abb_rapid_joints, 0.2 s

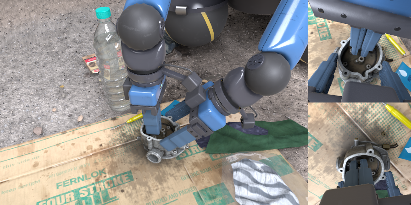R joints -13 38 34 0 -73 89, 609 -96 67, -1 0 -100, -97 -23 1, 5. L joints -14 33 24 64 -48 -101, 596 -62 59, 23 -74 -64, -96 -29 0, 76. Torso joints 20. Camera 1003 143 491, -68 -40 -62, -44 89 -9
T_ROB_R: MoveAbsJ [-12.6,38.1,34.2,0.2,-72.9,89.2], vmax, fine, tool0;
T_ROB_R: g_MoveTo 5.2;
T_ROB_L: MoveAbsJ [-13.7,33.5,24.1,63.8,-47.7,-100.7], vmax, fine, tool0;
T_ROB_L: g_MoveTo 76.1;
Set_torso [20.3];

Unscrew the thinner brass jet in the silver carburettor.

T_ROB_R: MoveAbsJ [-12.5,37.3,35.8,0.2,-73.2,61.0], vmax, fine, tool0;
T_ROB_R: g_MoveTo 0.2;
T_ROB_L: MoveAbsJ [-13.7,32.9,25.2,63.2,-48.1,-100.1], vmax, fine, tool0;
T_ROB_L: g_MoveTo 66.2;
